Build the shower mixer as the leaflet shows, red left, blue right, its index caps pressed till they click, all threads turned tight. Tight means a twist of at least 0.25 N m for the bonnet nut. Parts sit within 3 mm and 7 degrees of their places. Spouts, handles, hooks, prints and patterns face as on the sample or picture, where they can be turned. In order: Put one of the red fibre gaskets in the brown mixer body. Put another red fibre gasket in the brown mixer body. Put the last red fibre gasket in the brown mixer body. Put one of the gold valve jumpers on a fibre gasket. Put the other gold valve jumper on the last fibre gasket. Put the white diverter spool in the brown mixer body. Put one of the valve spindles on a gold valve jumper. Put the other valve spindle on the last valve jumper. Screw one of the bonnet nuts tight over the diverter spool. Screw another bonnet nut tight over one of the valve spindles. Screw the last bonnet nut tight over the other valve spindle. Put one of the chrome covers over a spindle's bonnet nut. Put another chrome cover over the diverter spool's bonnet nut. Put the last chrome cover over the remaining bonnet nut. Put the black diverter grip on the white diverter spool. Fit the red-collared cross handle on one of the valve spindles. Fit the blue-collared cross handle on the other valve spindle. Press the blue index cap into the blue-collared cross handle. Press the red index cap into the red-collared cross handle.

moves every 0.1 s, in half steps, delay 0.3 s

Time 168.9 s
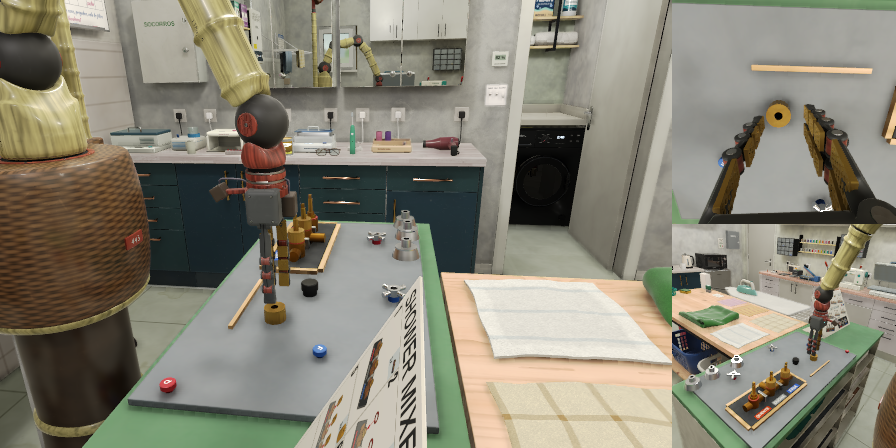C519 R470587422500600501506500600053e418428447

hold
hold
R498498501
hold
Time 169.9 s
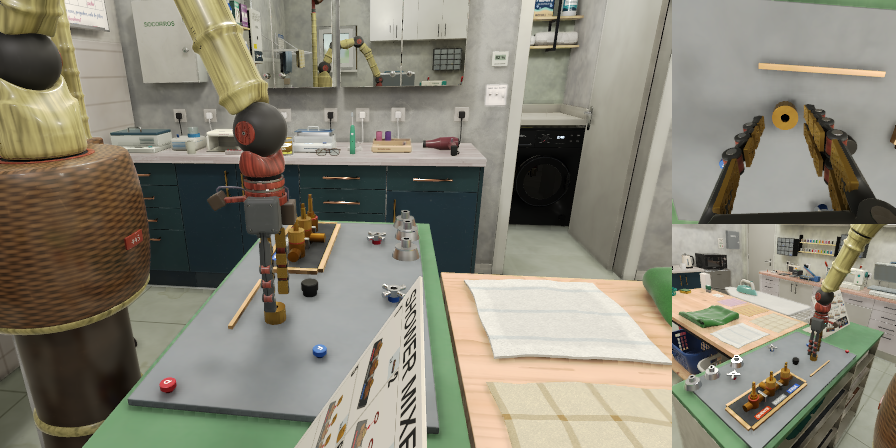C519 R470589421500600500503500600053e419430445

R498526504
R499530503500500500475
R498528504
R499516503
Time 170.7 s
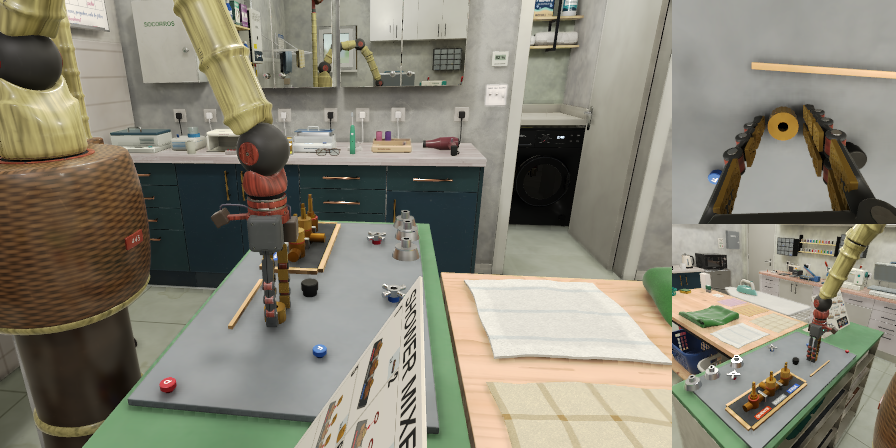C519 R470597421500600500503500600048e422436444

hold
hold
hold
hold
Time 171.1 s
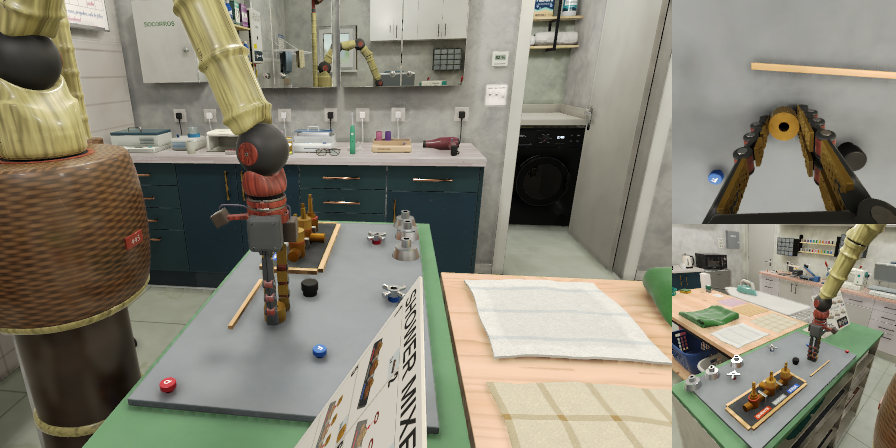C519 R470597421500600500503500600036e422436444

hold
hold
R498482501
R499466503
R500440512499496498500
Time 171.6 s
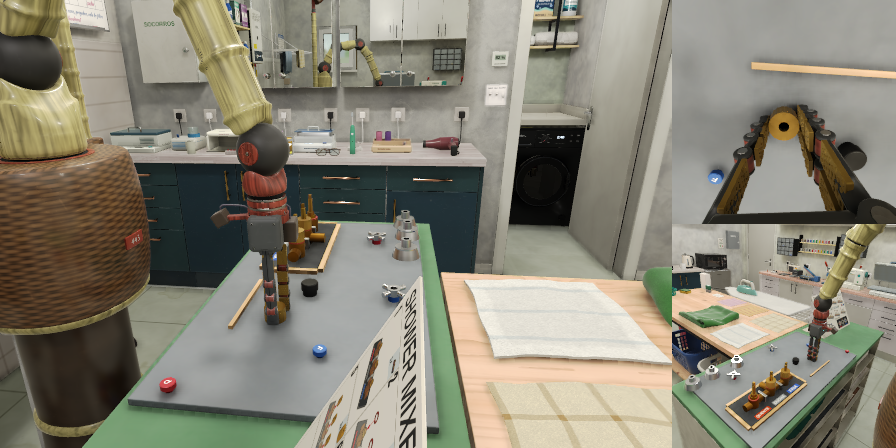C519 R470597421500600500503500600035e422436444

R499422526500492500500
R502410547500484500500
R502414568499476503500
R506426587499468503500
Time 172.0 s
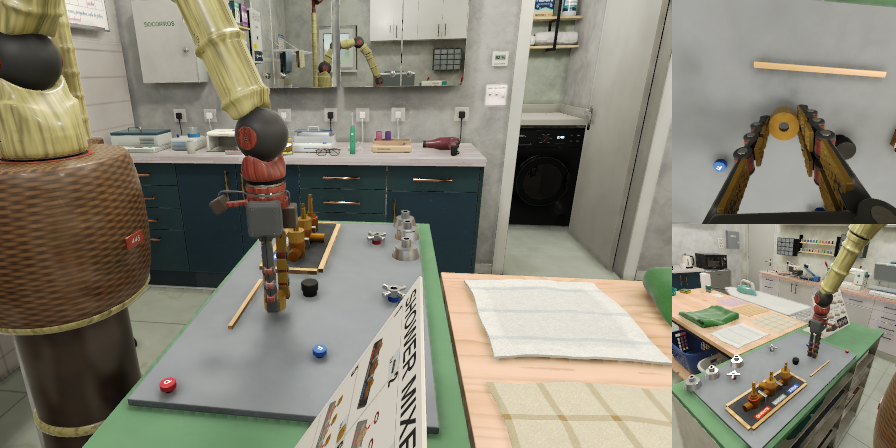C519 R470589422501600500502500600035e420431445

R509438596501464502500
R509452603501462502500
R509462603502462499500
R507470604502462499500
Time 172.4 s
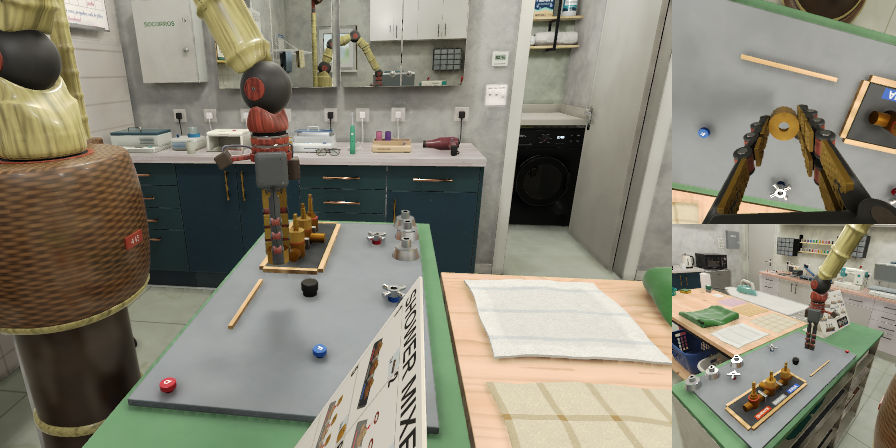C519 R472573437500600499484501599035e413419456

R509476603503462501500
R507482604501460502500
R509486603501460502500
R508488602502460499500
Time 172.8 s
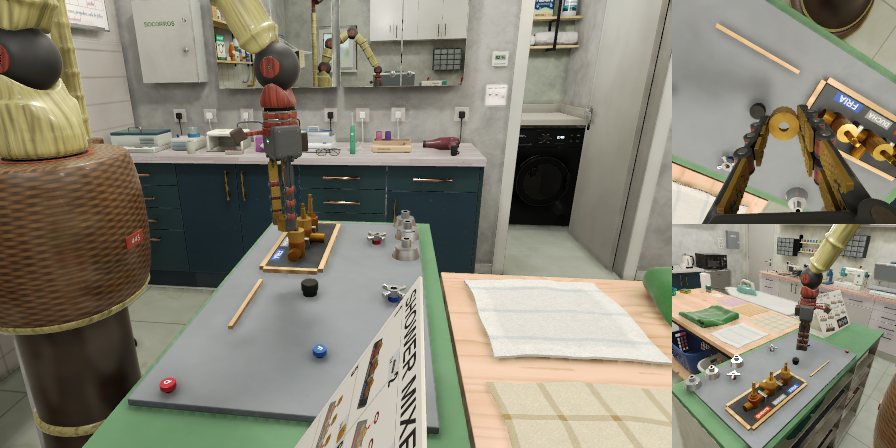C519 R474566458501600499458501591035e410412468

R508490602502462499500
R506492598503464501500
R507494595503464501500
R507494593503464501500
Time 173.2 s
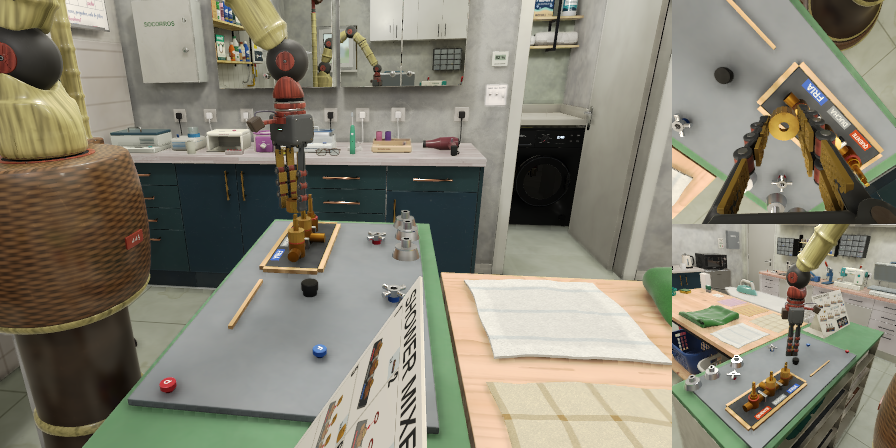C519 R476563479500600499434501575035e410411479

R509494592502464499500
R507494588502466499500
R505498585502468499500
R505498580502470499500
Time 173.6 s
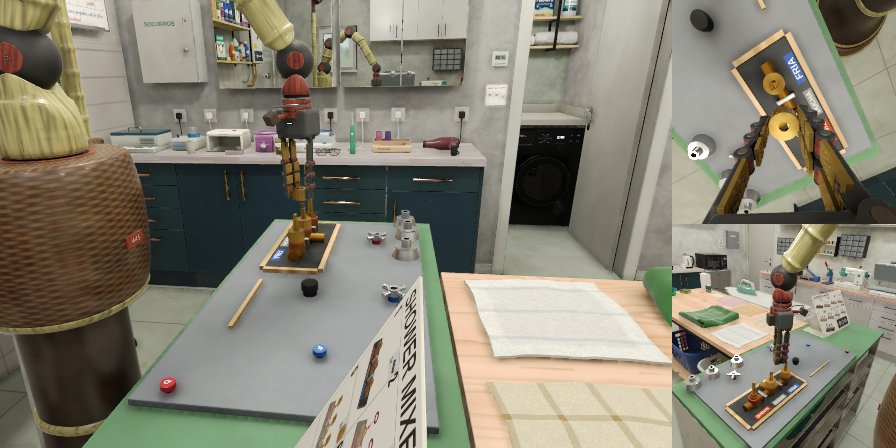C519 R478563499500600499417500556035e411411489

R505502576500470500500
R505506569500474500500
R505510557502478499500
R503510537503486501500
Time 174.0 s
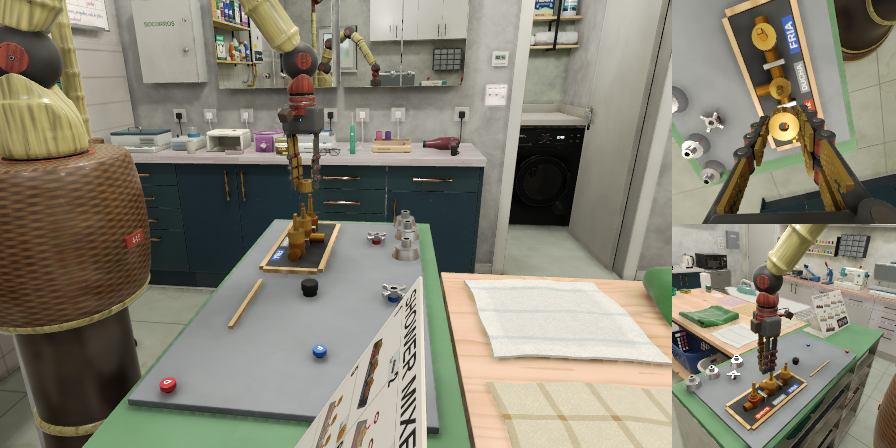C519 R479563517500600499407500536035e412413498

R499510519503492501500
R499504505502496499500
R497500499
hold
